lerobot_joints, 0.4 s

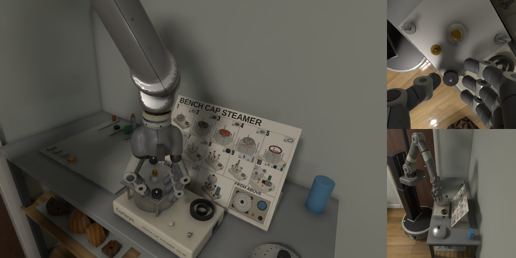R joints -3 27 -18 126 7 35 -19, 473 -101 949, 0 0 -100, 95 -30 0, 34, tips 0 -30 176, 30 28 178, 0 28 178, -30 28 178. Torso joints 833. Base. Camera 282 -511 1342, 51 73 -45, 84 -54 7
{"j1.pos": -2.6, "j2.pos": 26.6, "j3.pos": -18.2, "j4.pos": 125.8, "j5.pos": 7.3, "j6.pos": 34.6, "j7.pos": -19.1, "grip.pos": 23, "thumb_x.pos": 0.0, "thumb_y.pos": -29.8, "thumb_z.pos": 175.8, "index_x.pos": 30.3, "index_y.pos": 27.8, "index_z.pos": 178.0, "middle_x.pos": 0.0, "middle_y.pos": 27.9, "middle_z.pos": 177.7, "ring_x.pos": -30.3, "ring_y.pos": 27.9, "ring_z.pos": 178.3, "t1.pos": 833.3, "forward.pos": 0.0, "left.pos": 0.0, "turn_left.pos": 0.0}

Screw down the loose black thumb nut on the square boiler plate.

{"j1.pos": 4.4, "j2.pos": 27.0, "j3.pos": -10.7, "j4.pos": 125.7, "j5.pos": 2.3, "j6.pos": 33.0, "j7.pos": -40.0, "grip.pos": 23, "thumb_x.pos": 0.0, "thumb_y.pos": -29.9, "thumb_z.pos": 175.8, "index_x.pos": 30.3, "index_y.pos": 27.2, "index_z.pos": 177.9, "middle_x.pos": 0.0, "middle_y.pos": 28.0, "middle_z.pos": 177.6, "ring_x.pos": -30.3, "ring_y.pos": 27.6, "ring_z.pos": 177.8, "t1.pos": 833.3, "forward.pos": 0.0, "left.pos": 0.0, "turn_left.pos": 0.0}
